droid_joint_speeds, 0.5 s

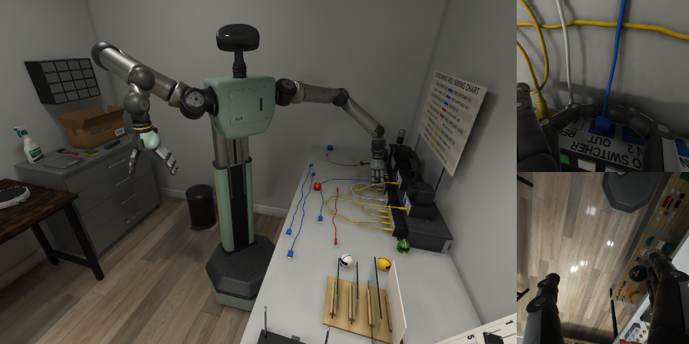R joints 31 130 -27 136 -72 30 56, 269 -469 367, 0 0 -100, 42 91 0, 126, tips 0 -75 145, 23 74 147, 0 74 147, -23 74 147. L joints 54 81 -97 61 -38 21 31, 377 705 9, 20 -8 -98, -66 73 -19, 11, tips 0 15 128, 23 -100 131, 0 -14 130, -23 -101 131. Torso joints 820. Base. Camera 1149 -524 764, -77 43 -46, 49 87 -2

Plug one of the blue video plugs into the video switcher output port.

[0.02, 0.01, -0.02, 0.00, 0.00, 0.00, -0.01, 0.00, 0.000, 0.000, 0.000, 0.000, 0.000, 0.000, 0.000, 0.000, 0.000, 0.000, 0.000, 0.000, 0.06, 0.19, 0.06, 0.28, -0.10, -0.11, 0.00, 0.80, 0.000, 0.003, -0.001, 0.000, 0.000, 0.000, 0.000, -0.001, 0.000, 0.000, -0.002, -0.002, 0.000, 0.000, 0.000, 0.000]
